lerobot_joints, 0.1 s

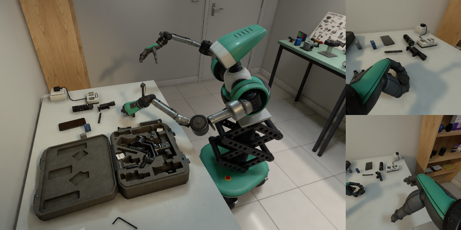R joints -52 97 92 98 99 -60 47, 613 -367 971, 19 57 -80, 94 -33 -1, 96, tips 15 -12 123, 21 106 124, 4 106 125, -13 107 122, -28 104 102. L joints 84 13 -59 68 41 -51 72, 751 -60 772, 11 -60 -79, -98 -18 -1, 25, tips 16 -29 123, 24 -68 125, 6 -70 125, -10 -40 63, -21 -39 57. Torso joints 93. Base. Camera 643 1182 1615, -11 -80 -58, -99 12 2
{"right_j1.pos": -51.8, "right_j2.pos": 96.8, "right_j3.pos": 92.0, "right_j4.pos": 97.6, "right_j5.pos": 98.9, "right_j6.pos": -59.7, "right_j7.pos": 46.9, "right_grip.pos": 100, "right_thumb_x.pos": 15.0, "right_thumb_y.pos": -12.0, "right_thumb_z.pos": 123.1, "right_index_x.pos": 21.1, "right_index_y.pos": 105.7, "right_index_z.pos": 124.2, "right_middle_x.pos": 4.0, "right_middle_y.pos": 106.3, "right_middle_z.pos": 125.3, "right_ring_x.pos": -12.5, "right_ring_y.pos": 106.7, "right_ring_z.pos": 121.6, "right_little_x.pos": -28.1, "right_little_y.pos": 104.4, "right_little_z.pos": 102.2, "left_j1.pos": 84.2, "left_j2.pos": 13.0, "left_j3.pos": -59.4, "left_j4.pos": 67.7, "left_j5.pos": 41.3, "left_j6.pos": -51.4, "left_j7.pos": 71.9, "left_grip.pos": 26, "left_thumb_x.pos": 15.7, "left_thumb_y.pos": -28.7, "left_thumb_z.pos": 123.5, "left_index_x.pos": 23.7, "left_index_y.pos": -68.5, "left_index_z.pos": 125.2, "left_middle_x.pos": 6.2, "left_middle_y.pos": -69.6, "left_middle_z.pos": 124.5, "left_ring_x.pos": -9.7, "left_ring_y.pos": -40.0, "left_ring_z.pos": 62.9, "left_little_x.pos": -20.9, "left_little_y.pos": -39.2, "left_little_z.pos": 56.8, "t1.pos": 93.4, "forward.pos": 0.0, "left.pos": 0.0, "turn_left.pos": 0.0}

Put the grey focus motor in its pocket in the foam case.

{"right_j1.pos": -51.8, "right_j2.pos": 96.8, "right_j3.pos": 92.0, "right_j4.pos": 97.6, "right_j5.pos": 98.9, "right_j6.pos": -59.7, "right_j7.pos": 46.9, "right_grip.pos": 100, "right_thumb_x.pos": 14.9, "right_thumb_y.pos": -12.0, "right_thumb_z.pos": 123.1, "right_index_x.pos": 21.1, "right_index_y.pos": 105.6, "right_index_z.pos": 124.3, "right_middle_x.pos": 3.9, "right_middle_y.pos": 106.3, "right_middle_z.pos": 125.3, "right_ring_x.pos": -12.6, "right_ring_y.pos": 106.7, "right_ring_z.pos": 121.6, "right_little_x.pos": -28.1, "right_little_y.pos": 104.3, "right_little_z.pos": 102.2, "left_j1.pos": 84.3, "left_j2.pos": 13.0, "left_j3.pos": -59.3, "left_j4.pos": 67.7, "left_j5.pos": 41.4, "left_j6.pos": -51.6, "left_j7.pos": 71.9, "left_grip.pos": 11, "left_thumb_x.pos": 18.5, "left_thumb_y.pos": -57.3, "left_thumb_z.pos": 112.2, "left_index_x.pos": 21.6, "left_index_y.pos": -52.3, "left_index_z.pos": 120.1, "left_middle_x.pos": 5.1, "left_middle_y.pos": -52.6, "left_middle_z.pos": 118.5, "left_ring_x.pos": -9.7, "left_ring_y.pos": -40.0, "left_ring_z.pos": 60.7, "left_little_x.pos": -20.5, "left_little_y.pos": -40.2, "left_little_z.pos": 55.0, "t1.pos": 93.4, "forward.pos": 0.0, "left.pos": 0.0, "turn_left.pos": 0.0}
